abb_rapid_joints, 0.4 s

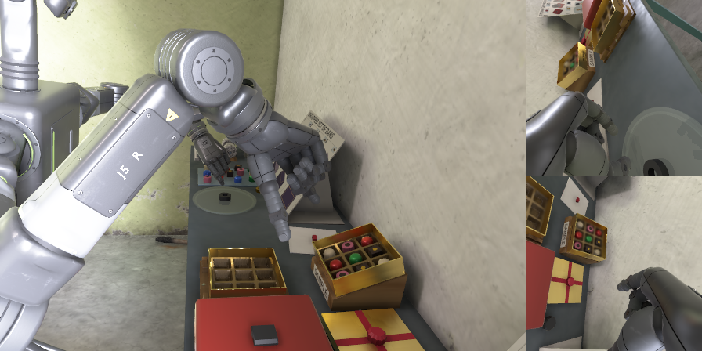R joints 76 68 -25 97 85 -90 -44, 499 -421 328, 44 -29 -85, 56 83 0, 72, tips 15 -12 123, 16 105 124, 6 44 75, -10 40 66, -21 39 60. L joints 61 81 -60 122 89 -44 -47, 446 279 94, 45 10 -89, -24 97 -2, 18, tips 15 -24 124, 15 -70 125, 6 -44 74, -10 -40 66, -21 -39 60. Torso joints 232. Base. Camera 362 -855 542, 18 92 -35, 98 -16 8
T_ROB_R: MoveAbsJ [76.1,67.8,-25.2,97.1,85.4,-89.7,-44.0], vmax, fine, tool0;
T_ROB_R: g_MoveTo 72.0;
T_ROB_R: Set_thumb [15.1,-12.3,123.0];
T_ROB_R: Set_index [15.6,105.5,123.8];
T_ROB_R: Set_middle [5.9,43.9,74.8];
T_ROB_R: Set_ring [-10.0,39.9,66.3];
T_ROB_R: Set_little [-21.0,39.3,60.1];
T_ROB_L: MoveAbsJ [61.2,81.0,-59.9,122.3,88.7,-43.7,-47.3], vmax, fine, tool0;
T_ROB_L: g_MoveTo 18.1;
T_ROB_L: Set_thumb [15.2,-23.7,124.2];
T_ROB_L: Set_index [14.9,-70.0,125.0];
T_ROB_L: Set_middle [6.3,-43.6,74.0];
T_ROB_L: Set_ring [-9.8,-40.3,66.1];
T_ROB_L: Set_little [-21.2,-39.1,59.5];
Set_torso [232.3];
Set_base [0.0,0.0,0.0];

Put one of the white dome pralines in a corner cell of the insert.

T_ROB_R: MoveAbsJ [76.1,67.8,-25.2,97.1,85.3,-89.7,-44.0], vmax, fine, tool0;
T_ROB_R: g_MoveTo 71.9;
T_ROB_R: Set_thumb [14.9,-12.0,123.1];
T_ROB_R: Set_index [15.8,105.6,124.2];
T_ROB_R: Set_middle [5.8,43.2,75.0];
T_ROB_R: Set_ring [-10.0,39.9,66.1];
T_ROB_R: Set_little [-21.6,39.4,60.6];
T_ROB_L: MoveAbsJ [56.4,95.0,-60.2,110.5,116.0,-39.6,-77.4], vmax, fine, tool0;
T_ROB_L: g_MoveTo 18.5;
T_ROB_L: Set_thumb [15.2,-22.8,124.2];
T_ROB_L: Set_index [14.6,-70.1,125.0];
T_ROB_L: Set_middle [6.2,-44.3,74.1];
T_ROB_L: Set_ring [-9.8,-40.3,66.2];
T_ROB_L: Set_little [-20.5,-38.7,59.7];
Set_base [0.0,-0.1,0.0];
